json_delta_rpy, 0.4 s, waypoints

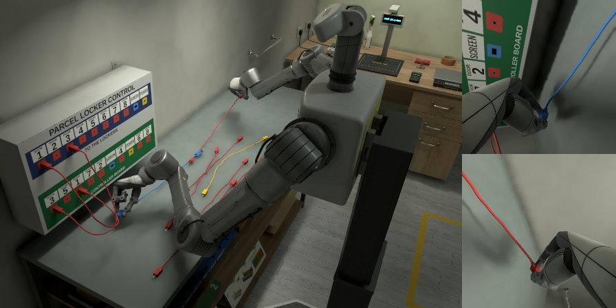R 677 -739 119, -1 -64 -76, 100 -1 0, 3, tips 16 38 134, 17 65 136, 7 49 69, -11 46 61. L 674 204 65, -2 64 -77, -100 -3 0, 4, tips 16 -36 134, 17 -64 135, 7 -49 68, -11 -46 61. Base. Camera -124 987 1028, 36 -75 -56, -89 -46 3

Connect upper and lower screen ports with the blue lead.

{"right": {"position": {"x": -1.2, "y": -10.5, "z": 2.1}, "grip": 0.00, "thumb": {"thumb_x": 0.0, "thumb_y": 6.9, "thumb_z": -2.1}, "index": {"index_x": 1.0, "index_y": -7.1, "index_z": -2.1}, "middle": {"middle_x": 0.0, "middle_y": 0.1, "middle_z": 0.2}, "ring": {"ring_x": 0.0, "ring_y": -0.4, "ring_z": -0.1}}, "left": {"position": {"x": 0.3, "y": 4.4, "z": 0.1}, "grip": 0.00, "thumb": {"thumb_x": 1.1, "thumb_y": -7.4, "thumb_z": -2.0}, "index": {"index_x": 0.9, "index_y": 6.8, "index_z": -2.0}, "middle": {"middle_x": 0.0, "middle_y": 0.0, "middle_z": -0.1}, "ring": {"ring_x": 0.0, "ring_y": 0.8, "ring_z": 0.6}}}
